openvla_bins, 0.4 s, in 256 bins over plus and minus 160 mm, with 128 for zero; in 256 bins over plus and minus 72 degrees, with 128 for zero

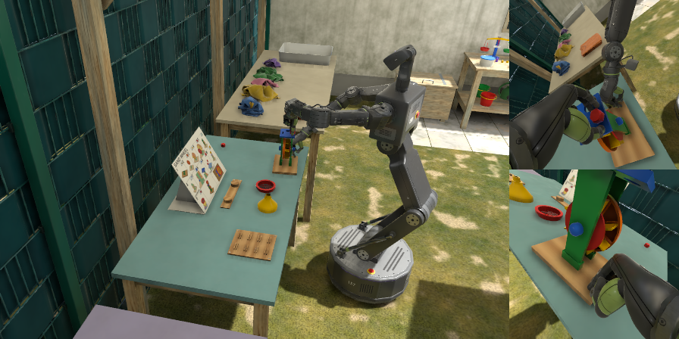R 236 -82 2567, -7 97 23, -97 -1 -25, 0, tips 21 44 80, 18 44 122, 6 44 75, -10 40 66, -22 38 60. L 212 -214 2394, -3 86 51, -6 51 -86, 36, tips 15 -21 124, 24 -72 125, 7 -72 125, -10 -40 65, -22 -39 59. Base. Camera 1282, 2 -85 -52

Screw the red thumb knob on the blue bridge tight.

128 128 128 128 128 128 0 128 128 128 128 127 128 128 128 128 128 128 128 128 128 128 128 129 128 129 85 102 96 128 128 128 128 128 128 128 128 128 128 128 128 128 128 128 128 128 128
